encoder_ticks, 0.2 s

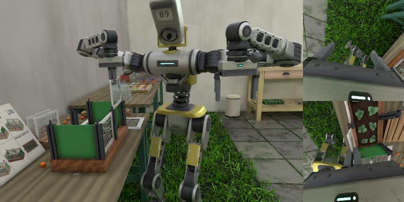R joints 124 56 -97 127 -62 96 48, 311 -194 318, 0 0 -100, 39 -92 0, 4. L joints 112 80 -92 115 -78 106 -113, 350 361 292, 0 0 -100, 50 -87 0, 110. Torso joints 396. Base. Camera 1095 456 457, -85 -48 -23, -48 87 -5
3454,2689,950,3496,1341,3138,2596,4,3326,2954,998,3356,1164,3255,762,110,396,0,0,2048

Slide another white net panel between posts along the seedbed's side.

3450,2692,937,3506,1328,3125,2598,0,3326,2953,998,3356,1164,3255,762,110,396,0,0,2048
